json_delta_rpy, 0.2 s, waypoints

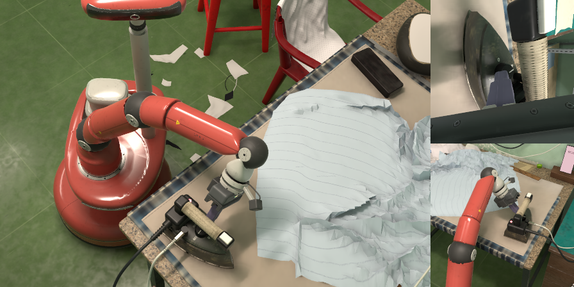R 448 380 856, 50 -41 -76, 59 -49 64, 0. Camera 976 357 2134, -51 2 -86, -4 100 5

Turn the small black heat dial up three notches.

{"arm": {"position": {"x": 1.5, "y": 1.3, "z": -2.0}, "rotation": {"roll": 0.4, "pitch": 0.0, "yaw": -0.5}}}
